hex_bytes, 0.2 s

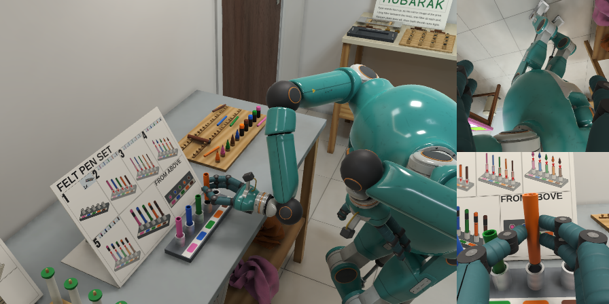R -55 783 983, -90 0 44, 44 1 90, 10, tips 0 -14 145, 12 13 147, -12 13 146. L 304 678 694, 31 91 28, -68 1 73, 126, tips 0 75 145, 12 -74 147, -12 -74 147. Base. Camera 888, 0 56 83, 100 0 0

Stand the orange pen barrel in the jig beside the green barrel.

7A27F87FF7FD823800FFF800800800800800800800800800800800800800800800000800800800800800800800800800800800800
